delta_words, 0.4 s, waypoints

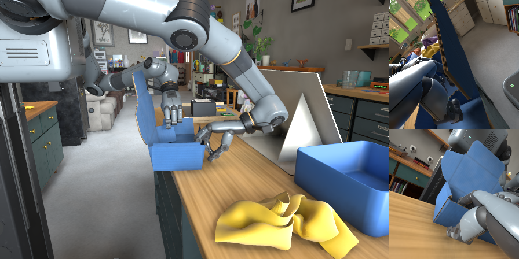R 34 265 665, -45 89 -5, -88 -44 18, 26, tips 16 32 124, 26 78 126, 6 73 126, -12 36 113. L -91 233 838, 1 100 -7, -27 7 96, 15, tips 17 -24 107, 26 -68 109, 6 -44 75, -13 -40 66. Base. Camera 1096, 0 27 96, 100 1 0

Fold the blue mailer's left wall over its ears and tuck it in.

R right 0 tipaway 0 close 1t500500500i500500500m500499500r500500500 L down 15 near 1 tipaway 0 close 1t500500500i500500500m500500500r500500499 B500500500
